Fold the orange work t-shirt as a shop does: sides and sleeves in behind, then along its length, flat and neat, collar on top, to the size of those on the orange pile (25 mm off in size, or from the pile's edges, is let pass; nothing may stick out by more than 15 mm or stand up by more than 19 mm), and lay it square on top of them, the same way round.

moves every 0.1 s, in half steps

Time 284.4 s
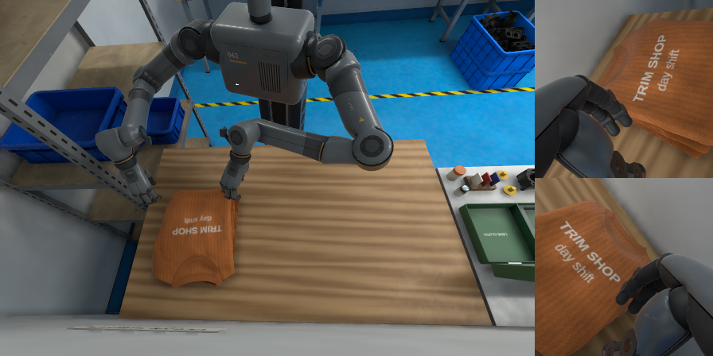C561 R379687346495599513533514407044t517517624i526577625m506577625r485577621e367651449 L455687346506599509550489586043t516483624i526423625m506423625r485423621e553629340

R500538500e500540500 L500538500e501540501
R500536500e500538500 L500536500e503536500
R500536500e500538500 L500536500e501536499
R501538501e500538500 L500538500e500538500
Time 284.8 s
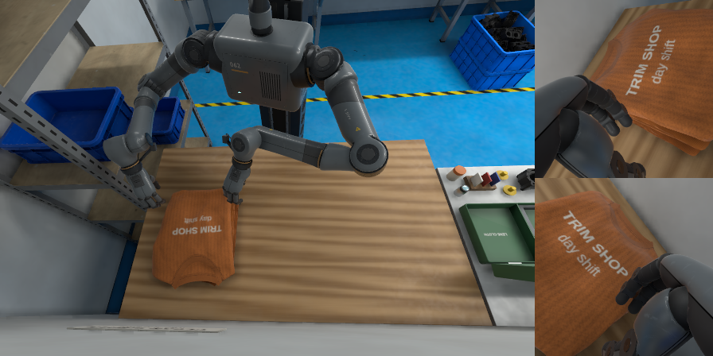C561 R379695346495599513533514407044t517517624i526577625m506577625r485577621e367660449 L455695346506599509550489586043t516483624i526423625m506423625r485423621e553637340

R501536501e499538499 L500536500e500538500
R500530500e497536497 L500530500e501534499
R500520500e497530497 L500520500e501526499
L500508500
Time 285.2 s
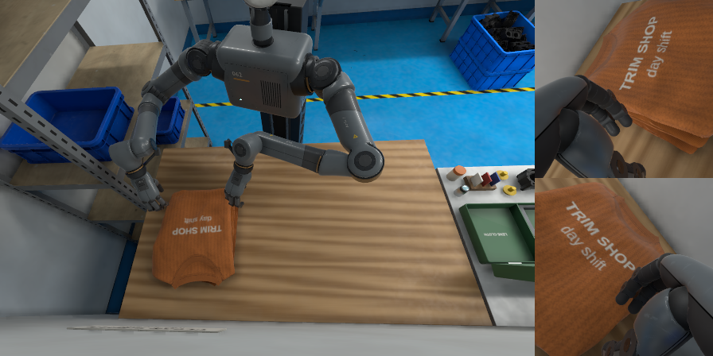C561 R379702346495599513533514407044t517517624i526577625m506577625r485577621e367668449 L455702346506599509550489586043t516483624i526423625m506423625r485423621e553645339

hold
hold
hold
hold
R500502489500498500500 L504504496499502501500
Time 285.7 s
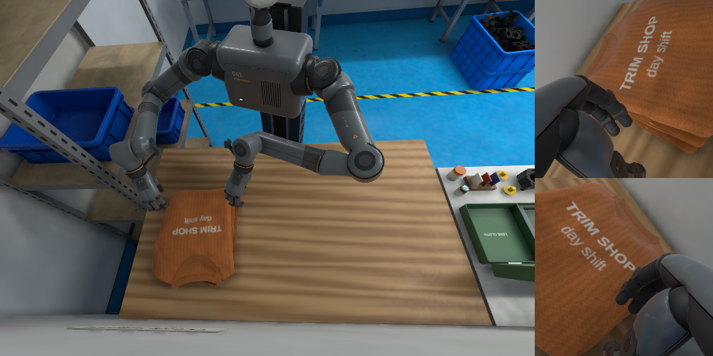C561 R379702346495599513533514407044t517517624i526577625m506577625r485577621e367668449 L455702346506599509550489586043t516483624i526423625m506423625r485423621e553645339

R502500479500494500500 L507506490500504503500
R504500475499492499500 L512506486500504503500
R503500473499492499500 L512506484499504501500
R503500470497490500500 L512508484496504501500
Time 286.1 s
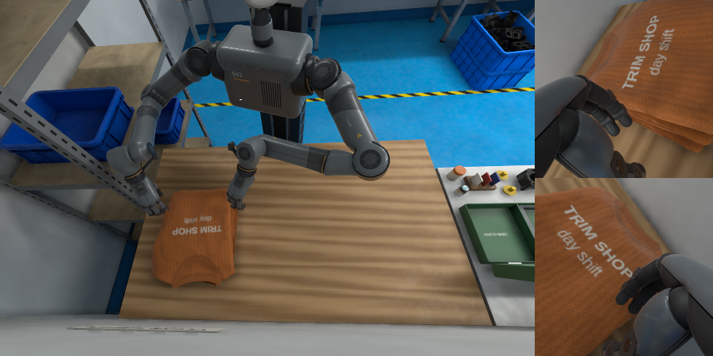C561 R380702341495599513538513409044t517517624i526577625m506577625r485577621e367668443 L457703344504600508553491584043t516483624i526423625m506423625r485423621e557644341

R501502469497488500500 L514508482496504501500
R503502468499486499500 L514510482497506503500
R501500466497486500500 L515510481497506503500
R501502466497484500500 L516510479497506503500
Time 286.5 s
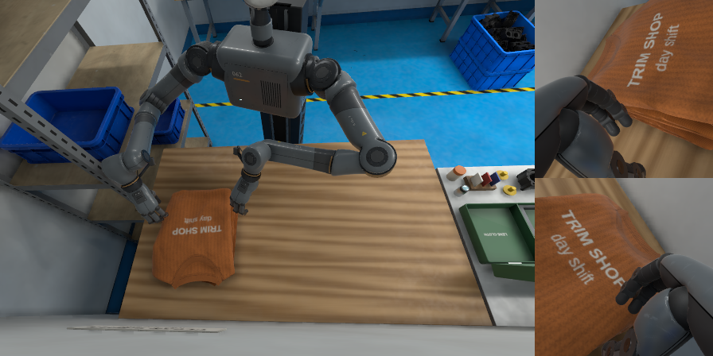C561 R380702333495599510547512413044t517517624i526577625m506577625r485577621e368668436 L460705339503600505557494582043t516483624i526423625m506423625r485423621e562644343

R501502466497484497500 L518510478497506503500
R500502467497482497500 L518512478497506503500
R501504469496480498500 L517512477497506503500
R500502470496480498500 L517512477497506503500
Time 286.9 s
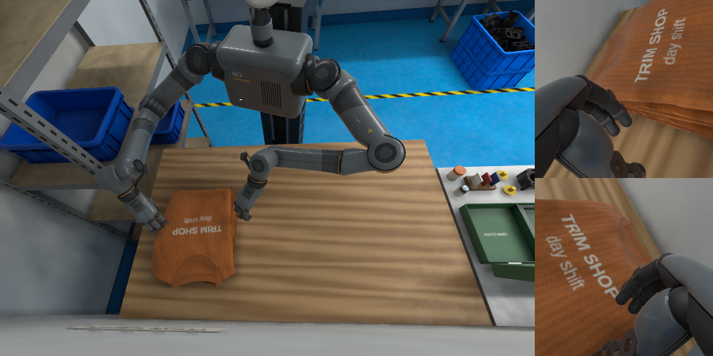C561 R380703326495600508559509420044t517517624i526577625m506577625r485577621e370667428 L464707334502600503561497579043t516483624i526423625m506423625r485423621e568643345

R500502473499480499500 L517512477497506503500
R500504476499480499500 L519510477496506504500
R500504476497478497500 L519510477496506504500
R495504477496478498500 L518512478497506503500
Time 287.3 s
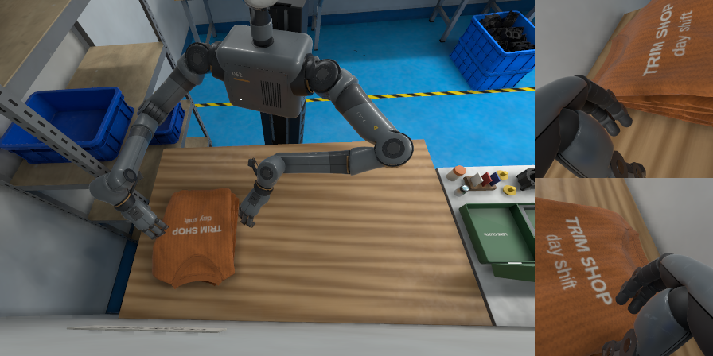C561 R380704320496600505571507430044t517517624i526577625m506577625r485577621e372666419 L468710329499600500565501576043t516483624i526423625m506423625r485423621e573642348

R492504480496478498500 L517512477497506503500
R488504481497476497500 L517512477497506503500
R488504484499478499500 L516510479497506503500
R492502491499486499500 L510506488
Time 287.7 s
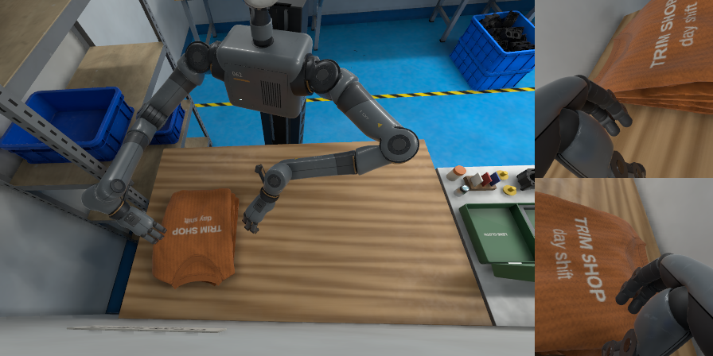C561 R378705316496600502583504444044t517517624i526577625m506577625r485577621e374663412 L472712324498600497568503573043t516483624i526423625m506423625r485423621e577641351

hold
hold
hold
hold
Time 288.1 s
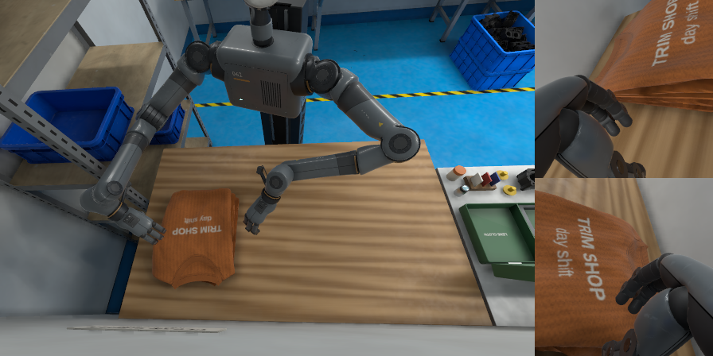C561 R378705315497600502584504446044t517517624i526577625m506577625r485577621e375663411 L472712323497600497568504573043t516483624i526423625m506423625r485423621e577640351

hold
R499502499
hold
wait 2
R492500494500490500500 L506502489499502501500e504492502
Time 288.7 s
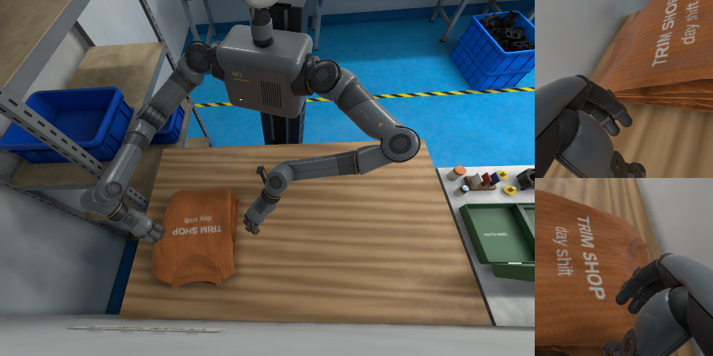C561 R377705315497600502584504446044t517517624i526577625m506577625r485577621e375663411 L472712323497600497568504573043t516483624i526423625m506423625r485423621e577640351

R482502489499482499500 L512506481497504503500e510488505
R481504488500478497500 L515508478497504503500
R482506489500478497500 L515510481498504504500
R483504491499480499500 L512508484498504504500
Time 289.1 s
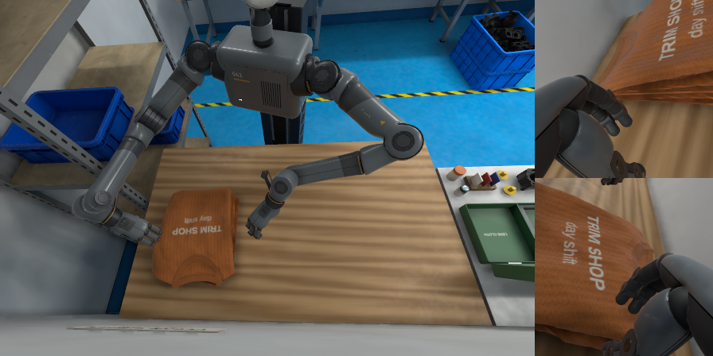C561 R374706313498600501590502457044t517517624i526577625m506577625r485577621e378658403 L475714320496600496570506571043t516483624i526423625m506423625r485423621e579639352

R483504494499480499500 L511506485497504503500
R483504494499482499500 L512506486
R487504495500486497500 L510506488499502501500
R493502498500492500500 L505504493
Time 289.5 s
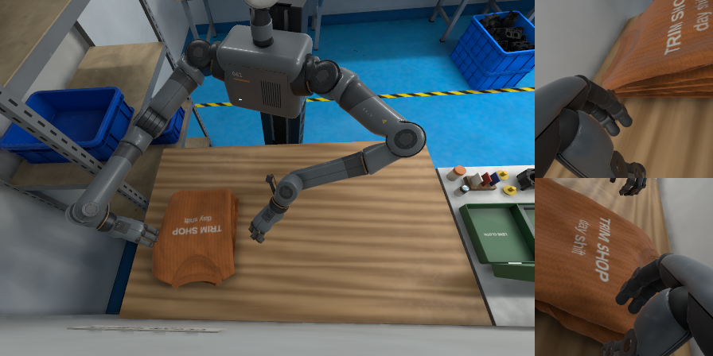C561 R370707312500600500596500470044t517517624i526577625m506577625r485577621e383651394 L477715316494600494572509569043t516483624i526423625m506423625r485423621e581639353

hold
R499498501500500500500
hold
hold
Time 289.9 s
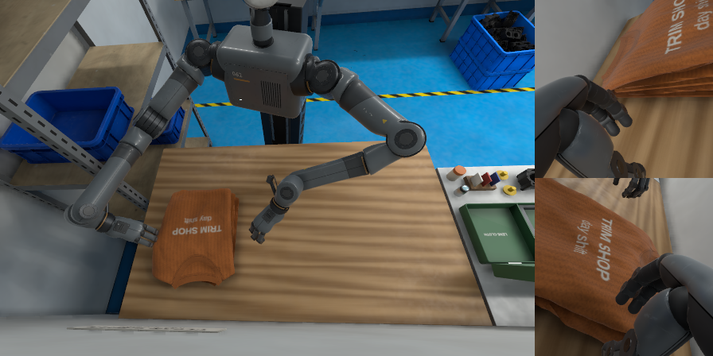C561 R370707311500600500596500473044t517517624i526577625m506577625r485577621e384650393 L477716316493600494572509569043t516483624i526423625m506423625r485423621e581639354

B500500501
B503500511
B506500529
R503502497 L503500497 B510500545
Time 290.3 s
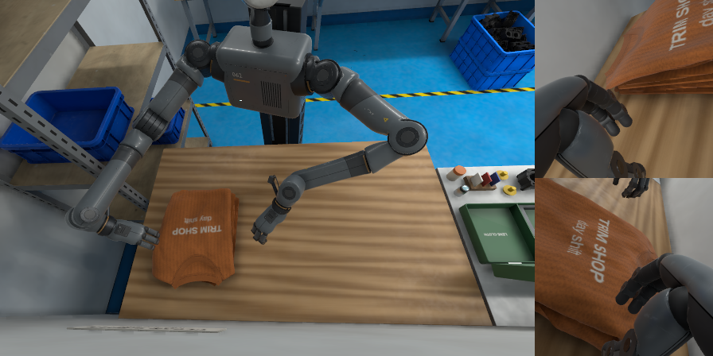C561 R372707309500600500597500474044t517517624i526577625m506577625r485577621e385651388 L479715315494600494571509570043t516483624i526423625m506423625r485423621e583639355

R506502495 B511501550
B509500542
B505500525
hold
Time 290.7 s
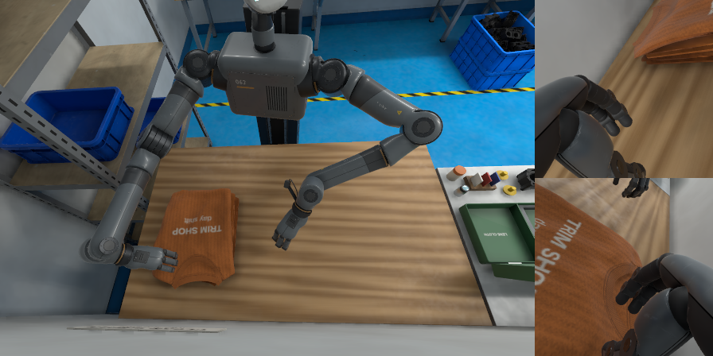C561 R392707289500600501599500488044t517517624i526577625m506577625r485577621e393650371 L497716310494600493561509579043t516483624i526423625m506423625r485423621e593639365

R493498507 L494496505
hold
hold
L501502499
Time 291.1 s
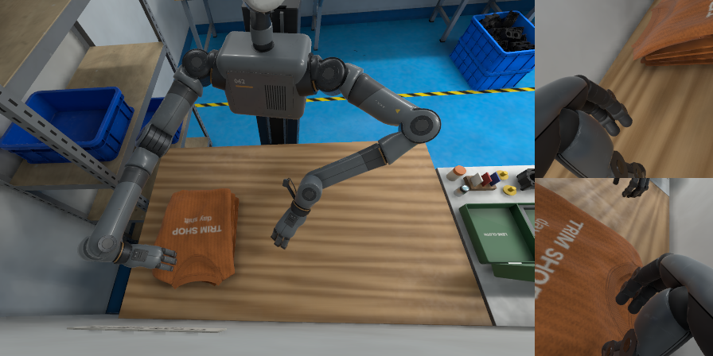C561 R391707290500600500599500488044t517517624i526577625m506577625r485577621e392651372 L496715311494600493561509579043t516483624i526423625m506423625r485423621e593639364

hold
hold
hold
R499500499500506500500 L490496495500498500500
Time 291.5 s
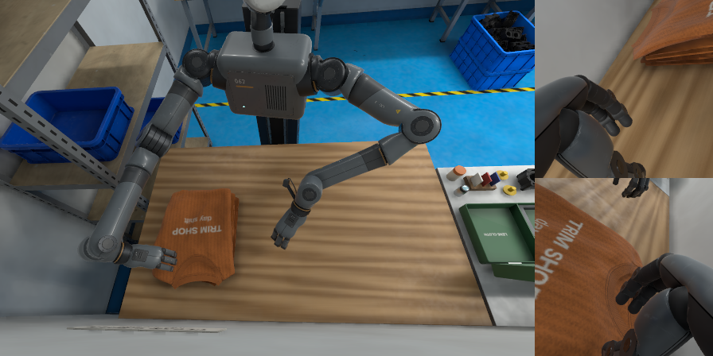C561 R391707290500600500599500488044t517517624i526577625m506577625r485577621e392651372 L496716311494600493561509579043t516483624i526423625m506423625r485423621e593639364

R500502494499514501500 L482492489501496499500
R499502493500518503500 L475488488501494499500
R497502494501520501500 L472488487501494499500
R497500494500522500500 L470488485501492499500
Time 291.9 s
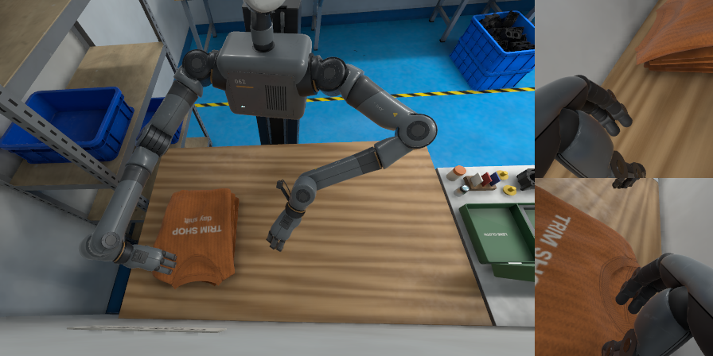C561 R391707289499600501597501475044t517517624i526577625m506577625r485577621e389654375 L492713308495600494557508582043t516483624i526423625m506423625r485423621e589640360

R499502493499524501500 L468488483501492499500
R498502491500526503500 L465488480503492497500
R498502491501528501500 L463488480503492497500
R498502491501530501500 L460488480501490499500
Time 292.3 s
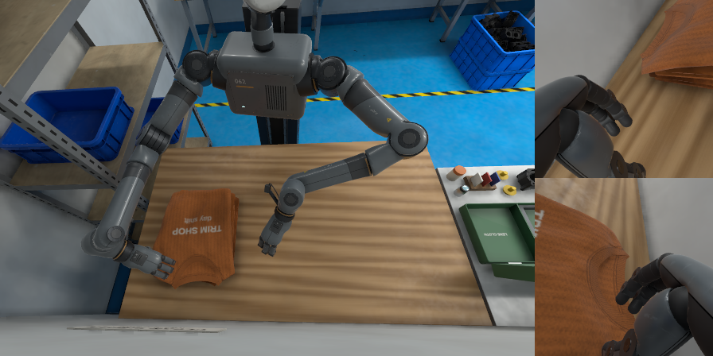C561 R390708287498600501590502457044t517517624i526577625m506577625r485577621e386657380 L484711304497600496552505585043t516483624i526423625m506423625r485423621e582642354

R496504493500530503500 L460488480503490497500
R496502490500532503500 L460488477503490497500
R498502489501532501500 L459492476503490497500e452502471
R498504489501532501500 L457494477503488497500e450502472
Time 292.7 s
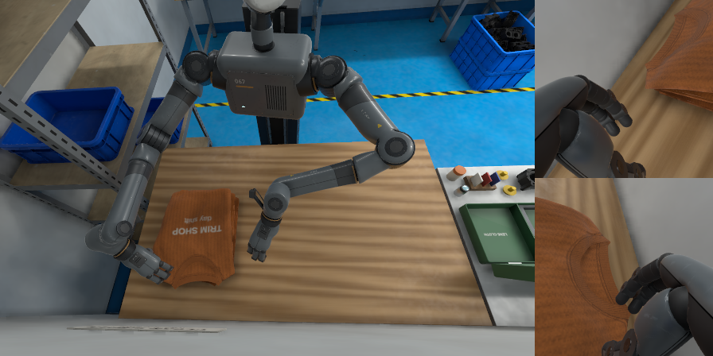C561 R389708285497600503577504436044t517517624i526577625m506577625r485577621e384661383 L475709299499600498545502589043t516483624i526423625m506423625r485423621e572643348

R498504489500532503500 L457496477503488497500e447506475
R498504491501532501500 L457496477501488499500e449508479
R496502490501532501500 L457498477501488499500e447504481
R498502489501532501500 L460500477503488497500
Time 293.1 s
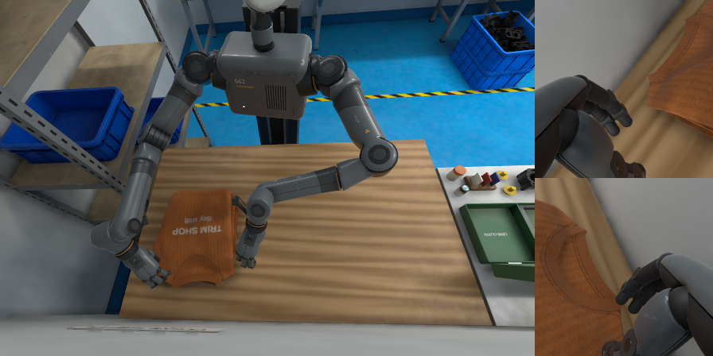C561 R389709282497600505559506419044t517517624i526577625m506577625r485577621e383663386 L465708294500600501537499593043t516483624i526423625m506423625r485423621e560644343

R499502490501530501500 L463502477504490499500
R500502494501518501500 L477500486503494500500
hold
hold
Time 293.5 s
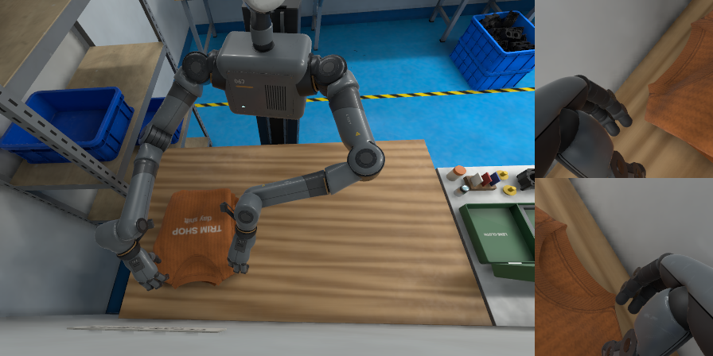C561 R388709281497600507547507412044t517517624i526577625m506577625r485577621e383664387 L460708291501600503532497595043t516483624i526423625m506423625r485423621e553645341

R503498500499500501500 L501500501
R500498500
hold
hold
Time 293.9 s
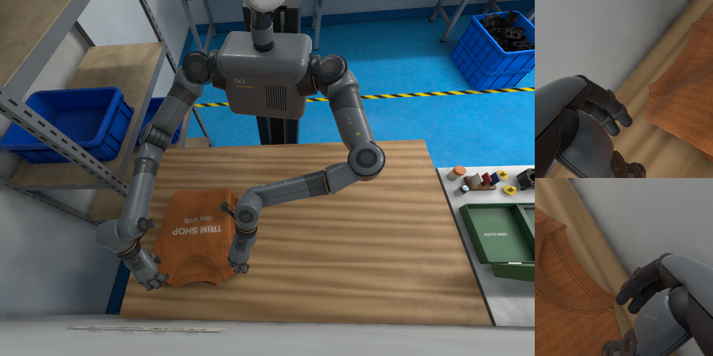C561 R388709281496600506547507412044t517517624i526577625m506577625r485577621e383664387 L460708291501600503532497595043t516483624i526423625m506423625r485423621e554645341

hold
R500500503 L500500500
hold
hold
hold
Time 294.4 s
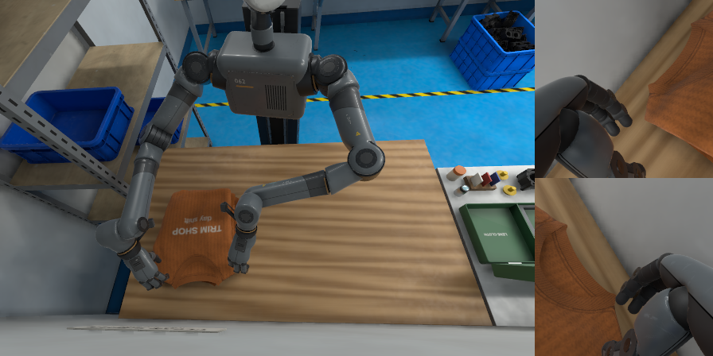C561 R388709281496600506547507412044t517517624i526577625m506577625r485577621e383664387 L460708291501600503532497595043t516483624i526423625m506423625r485423621e553645341

R500500494501514499500 L483500491501496499500
R498500489503526500500 L467502482503490497500
R496502487501530501500 L460504477504490499500
R496504490501530501500 L461504478504490499500
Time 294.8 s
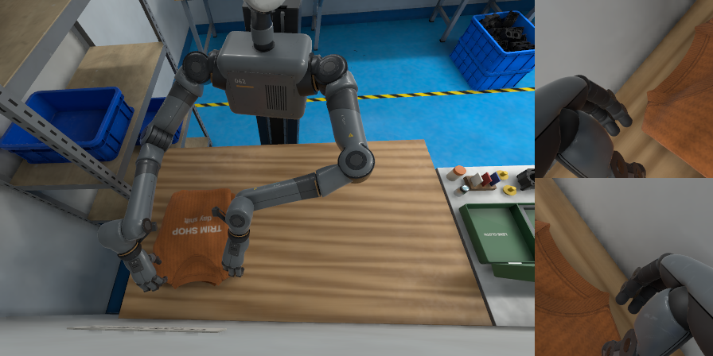C561 R388709280497600508535508407044t517517624i526577625m506577625r485577621e384665387 L456709288502600505528495596043t516483624i526423625m506423625r485423621e545646340

R499504493503526500500 L465504480503490497500
R499500493501524501500 L468504480503490500500
R500500492501524501500 L472504482503490500500
R499502493501522501500 L475506485503492500500
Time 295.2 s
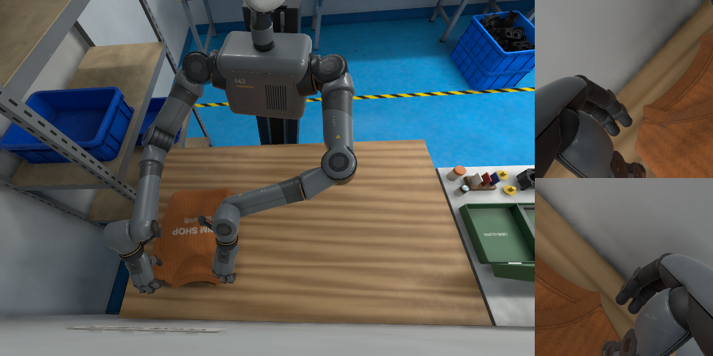C561 R387710278499600509516509402044t517517624i526577625m506577625r485577621e385666386 L448710284502600508520492598043t516483624i526423625m506423625r485423621e535647339

R497502494501518501500 L478506485501492499500
R499502496500514500500 L481506488501494499500
R500500497500508500500 L488504492
hold
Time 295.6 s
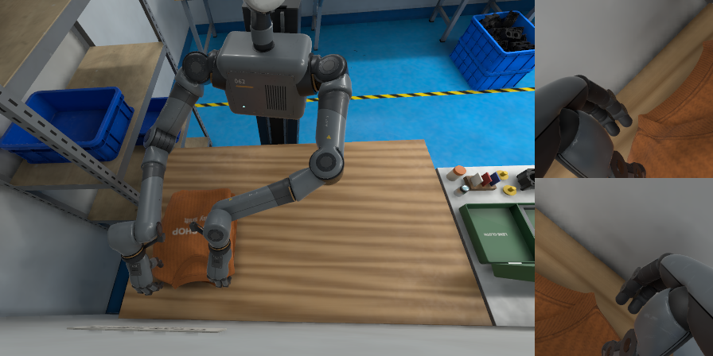C561 R387710277500599510503510401044t517517624i526577625m506577625r485577621e387666385 L444711281502599511515489598043t516483624i526423625m506423625r485423621e528647340

hold
R501498499500500500500 L501498501
R500498500
hold
R499500501 L499500501
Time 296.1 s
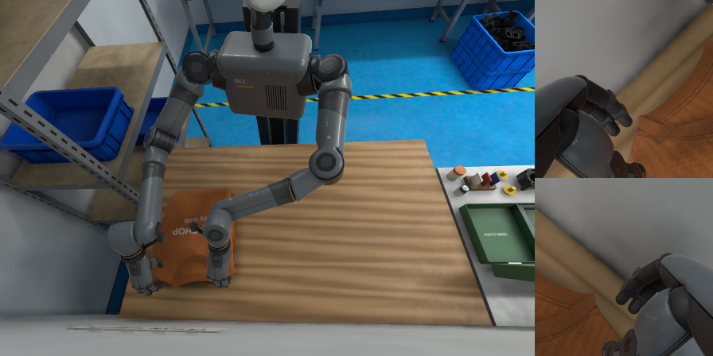C561 R387710276500599510502510401044t517517624i526577625m506577625r485577621e387666385 L443711281502599510515490598043t516483624i526423625m506423625r485423621e528647340

R499500501
R499500501
hold
hold
R500506494500502500500 L500504494501496501500
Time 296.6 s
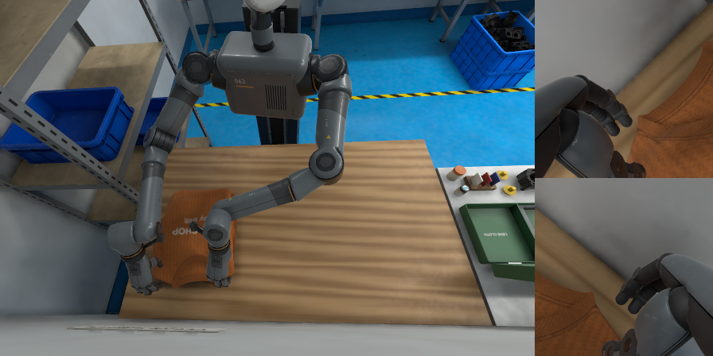C561 R387710277500599510502510401044t517517624i526577625m506577625r485577621e387666385 L443711281502599510515490598043t516483624i526423625m506423625r485423621e528647340

R500512489501504501500 L499510490501494501500
R501516486 L499516487503492500500
R502520485503502500500 L499518484501490499500
R501524486503504500500 L498522486500492500500
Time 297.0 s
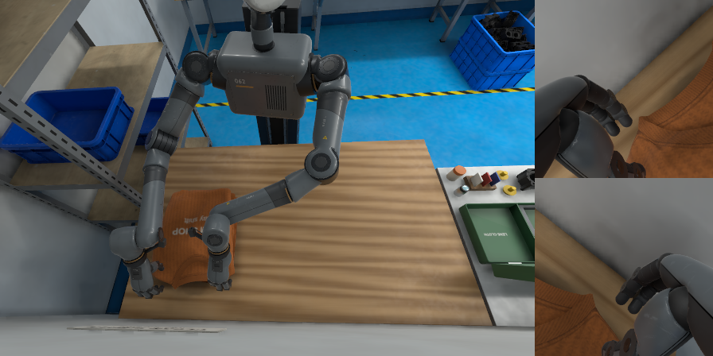C561 R387714274500599512500512401044t517517624i526577625m506577625r485577621e390665382 L443714278501599512509488599043t516483624i526423625m506423625r485423621e524649341

R501526486 L498524486500492500500
R500528489 L498526489500492500500
R499528490 L498526491500492500500
R499530493 L499528493500494500500e481506506
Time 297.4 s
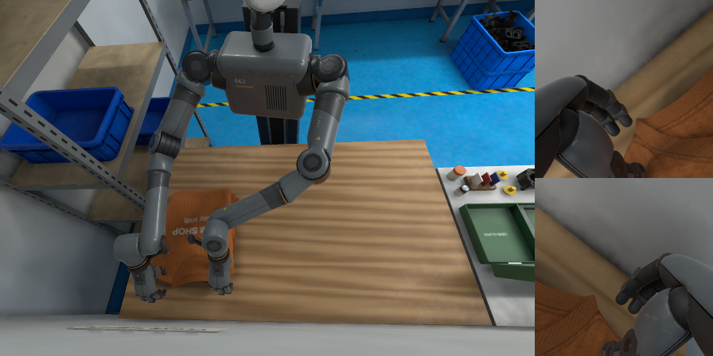C561 R387720271500599513499513401044t517517624i526577625m506577625r485577621e394665378 L443720276501599512503488599043t516483624i526423625m506423625r485423621e519651343

R502530496 L499528496500496500500
R503526497 L500524497
R500518497 L499520499500498500500
R500518500 L500520500t501499500
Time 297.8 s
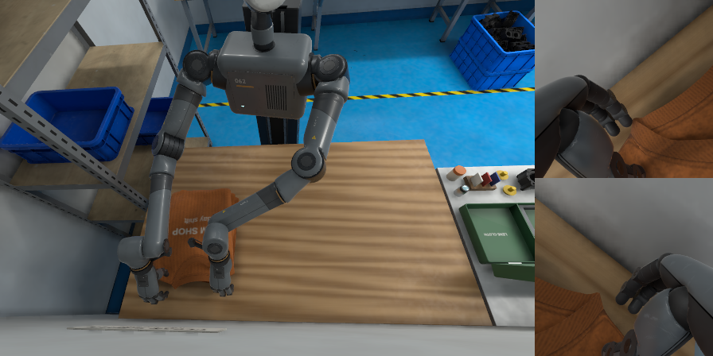C561 R387724270500599512499512401045t516516623i526577625m506577625r485577621e397665376 L442724275500599513501488599045t516485623i526423625m506423625r485423621e515652344

Lt502498500
Rt501502500
R497518500t502502500
hold
Rt502503500 Lt503498501
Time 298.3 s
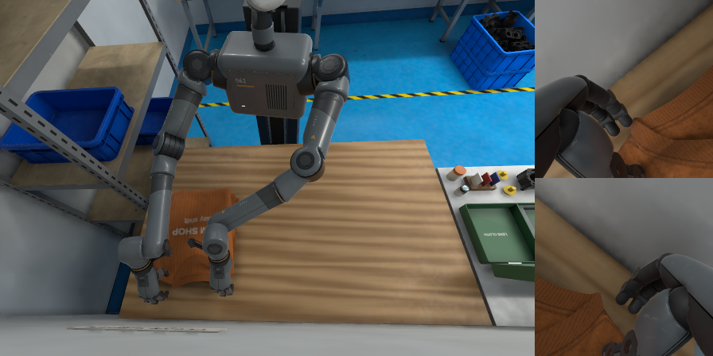C561 R387724270499599513499513401045t516515623i526577625m506577625r485577621e397664376 L442724275500599513501487599044t516484623i526423625m506423625r485423621e515652345

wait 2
R499516499t502503501 L499516499t503497501
R499514499 L499512499
R499512499t502504501 L499510499t503497500
L499510499
R500510500t502504500 L499508499
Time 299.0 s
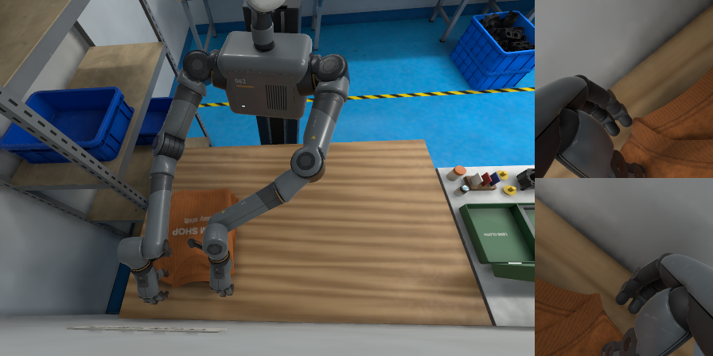C561 R387724270500599513499513401045t516515624i526577625m506577625r485577621e397664376 L443723275500599513501487599044t517484624i526423625m506423625r485423621e515652344

hold
R499510499t502504499 Lt503496500
R500510497 L499506499
R501508499
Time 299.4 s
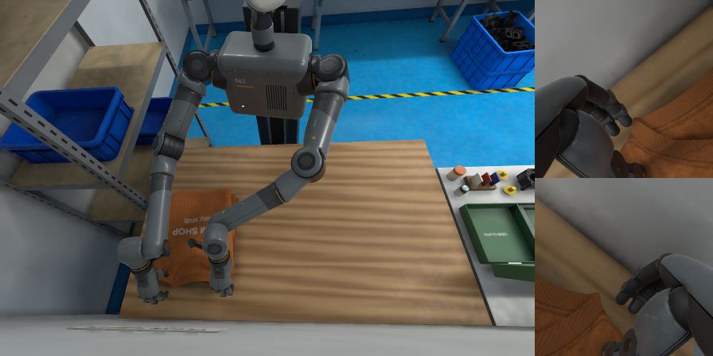C561 R387724270500599513499513401045t517516624i526577625m506577625r485577621e397664376 L443723275500599513501487599044t517484624i526423625m506423625r485423621e516652344

R501508499t502505499
Lt502496499
hold
Lt502496499
hold
Rt501505500
hold
Lt501496500
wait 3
Rt501506500
hold
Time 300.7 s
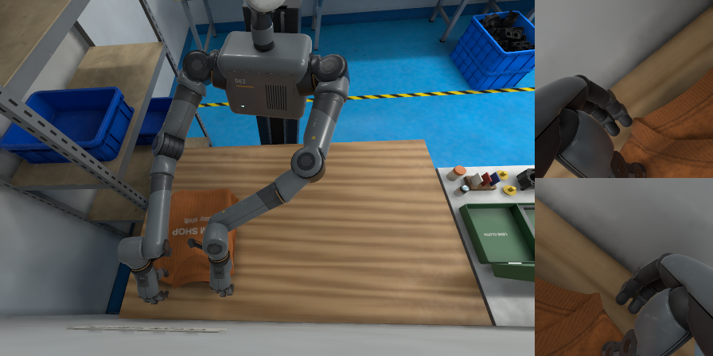C561 R387724270500599513499513401044t517516623i526577625m506577625r485577621e397665376 L443723275500599513501487599043t517483623i526423625m506423625r485423621e516652344

R500508500499500499500t501503500r500497500 L500506500499500501500t500498500i500501500r500503500
R500506500493500498500t501507500i500497500m500498500r501494500 L500504500496500501500t500492499i500505499m500503499r501506500
R500506503490500498500t500501500m500496500r500497500 L500504503492500500500t501483498i499510499m500505499
R498506507489502500500t501509499i500496500m500498500r500497500 L500504506490500501500t502471493i499515497m500509498r500504500
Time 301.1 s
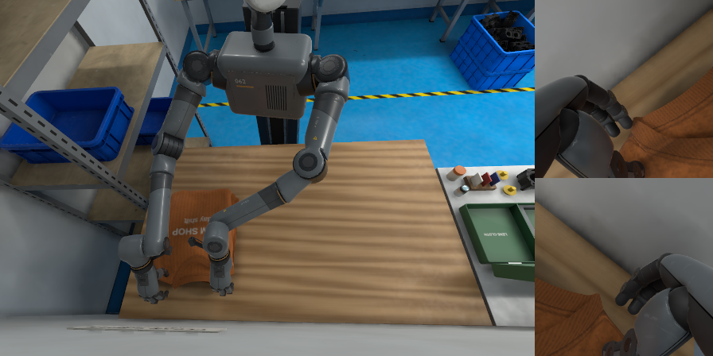C561 R387723271500600509499509400042t516517624i526575625m506575625r485572621e395667379 L442723275500600510501490600035t517479623i526428624m506426624r485428621e517652344

R498506507489502500500t501501500i500499500 L500506506492500500500t504464488i498519495m500511497r500504500
R500508506t500503500m500499500 L500506503494500500500t503475491m500510498r501506500
R498508504t501513498i500494499m500495499r500496500 L499502501t501494499i500506499r501507500
R498508507t501503500i500497500m500497500r500498500 L500502503t498525508i501489504m500495503r500499500
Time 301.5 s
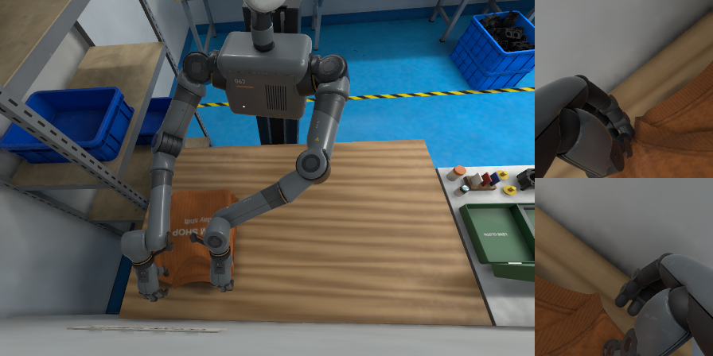C561 R387723271500600504499504400039t516519623i526573625m506574625r485571621e392669383 L442724276500600505501495600000t519451616i525441621m506437622r486433621e519653344

R498508507t501500500i500496500m500495500r500497500 L501504504t498522507i501492503m500495503r500499500
R498506504t501501500i500501500m500500501r500497500 L500506503t498519505r500498500
R500506506t501511498i500495499m500498499 L500510506
R500506506t500502501i500498501m500497500r500498500 L500508508t499503502i500502500r500506500
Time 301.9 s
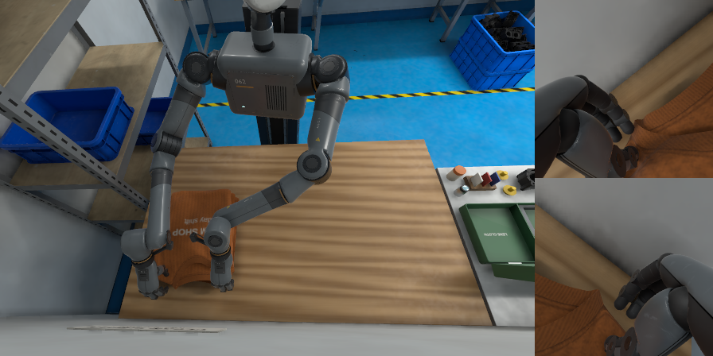C561 R387723273500600504499504400029t517524623i526569624m506570625r486567621e391670384 L443724276499600505501495600015t518465621i525434624m506432625r486433621e520653343

R500506506t500503501i500497501m500495500r500497500 L500508511t500495500i500506499m500503499
R500506506t500497501i500497501 L500508508t501484495i499512497m500506498
Rt500496500i499494500m500495500r500496500 L500508506t503474488i499518494m500510497
R498508504t501506499i500495499m500498499r500495500 L498506504t504473486i498519493m500510497r500502500
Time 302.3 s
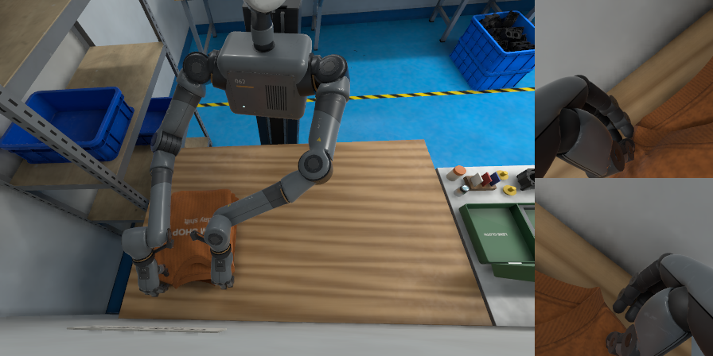C561 R387723273500600504499504400022t516526623i525564625m506564625r486563621e391671385 L443724278500600505501495600000t518451617i525441623m506438623r486438621e521653343

R498506507t502516496i499492497m500496498 L497506508t503480489i499517492m500508497r500503500
R498506510t500501501i500497500m500497500 L498504510t503485492i499517493m500506498r500503500
R498506507t500501501i500498501m500497501r500497499 L497504508t499519508i500495502m500495503r500501500
R498506504t499499502i500499501m500497501 L497504508t499517508m500500503r500502500
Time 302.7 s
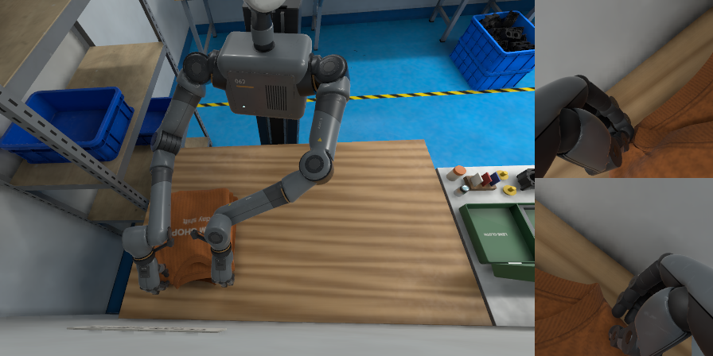C561 R387723275500600504499504400010t517534622i525559625m506561624r486559621e390671386 L443724279500600505501495600000t517448617i525441623m506442622r486441621e522654343

R498506507t500500501i500495500m500496500r500494500 L497504508t500512507m500501502r500505500
R498508510t500502501i500495500m500495500 L497508511t500504504m500504501
R498508510t500502501i500495500m500495500r500495500 L497508511t500500502m500505500r500505500
Ri500499499m500495500r501494500 Lt500499501m500505500r500505500
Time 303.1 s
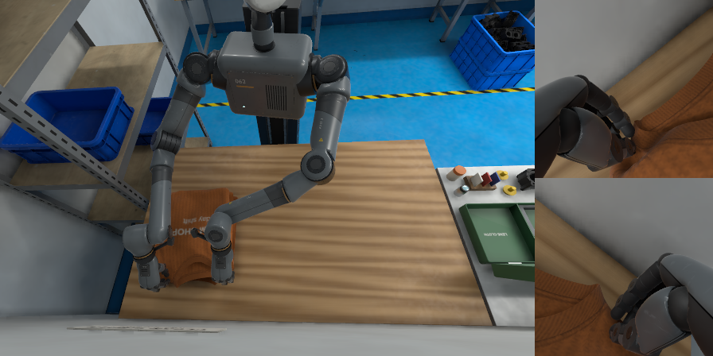C561 R387723275500600503499503400003t517537623i524557625m506556625r487554621e389672388 L443723280500600505501495600000t517456623i525438624m506443625r487446621e523653343

Rt500503500i500499499m500495500 L495508507t500498501m500506500r500505500
Rt500504500m500495500r500496500 Lm500506499r500505500
Rt500504500m500495500 L497508506m500507499
Rt500505500 Lt501486494i499509497m500507496r500498500
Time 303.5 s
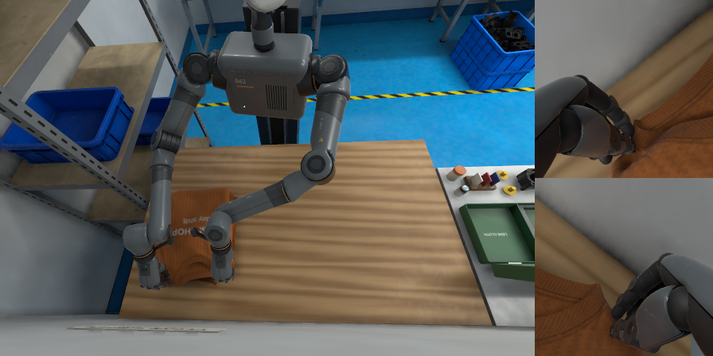C561 R387723276500600503498503400000t517539624i524557625m506551625r487548621e389672388 L443723280500600505501495600000t517454624i525437625m506447626r487452621e523653343

Rt500506500 Lt504471485i499518493m500511493r500498500
Rt500507500m500498499 L497506503t506461476i498524490m500514491
Rt502518493i499490496m500493496 Lt505466479m500513493
R499510501t504532483i498481492m500488494 Lt506468479
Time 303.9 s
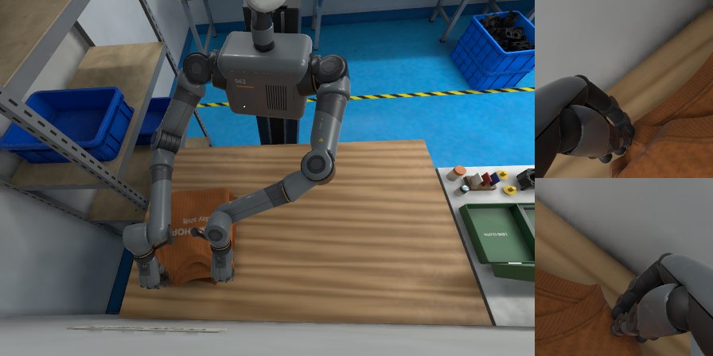C561 R387722276500600503499503400000t517542625i524556625m506550626r487548621e389672388 L443723280499600505501495600000t517446621i525439624m506449624r487450621e523653343

Rt507539474i498476488m500485491
Rt507537476m500486492
Rt507535478
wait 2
R498502504t507533479i498478489 L500498503t505470481m500512494
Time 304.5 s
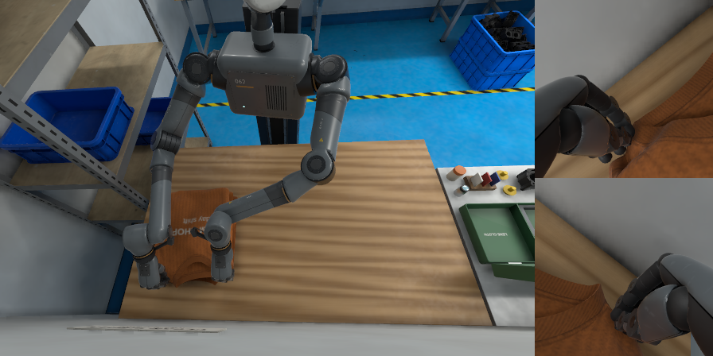C561 R387723276500600503499503400000t516548622i524554624m506549625r487548621e389672388 L443723280500600505501495600000t517445621i525439624m506449625r487450621e523653343

R498494504t505522488i499484493m500492495r500502500 L498490504t503483490i499518494m500507496r500498500
R498486504t502500498i500497498m500504498r499508500 L498482504499500499500t500506500i499508499m500498499r499494500
R500480503t501493501i500499500m500504499r499506500 L500478503t499515502i499506500m500496500r500495500
R501482504t500488501i500505500m500510500r499508500 L501484504t499519502i500499500m500490501r499491500
